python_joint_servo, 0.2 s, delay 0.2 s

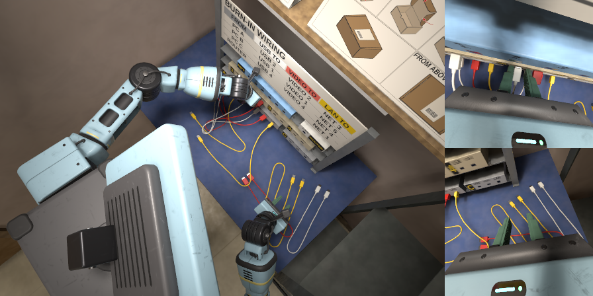R joints 24 33 -34 130 1 -83 45, 453 -203 145, 76 -1 -65, 1 -100 2, 33. L joints 95 26 -102 67 67 -54 52, 671 196 139, 49 -1 -87, -1 -100 0, 23. Torso joints 501. Base. Camera 225 -118 1166, 19 21 -96, 76 -65 0
right.servo_j([0.424, 0.568, -0.602, 2.267, 0.017, -1.446, 0.783])
right.gripper.move(0.033)
left.servo_j([1.658, 0.450, -1.775, 1.166, 1.165, -0.937, 0.903])
left.gripper.move(0.023)
torso.move(0.501)
base.move(0.000, 0.000, 0.000)

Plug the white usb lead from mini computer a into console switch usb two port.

right.servo_j([0.425, 0.567, -0.603, 2.263, 0.018, -1.444, 0.783])
left.servo_j([1.655, 0.457, -1.779, 1.171, 1.150, -0.923, 0.912])
left.gripper.move(0.030)
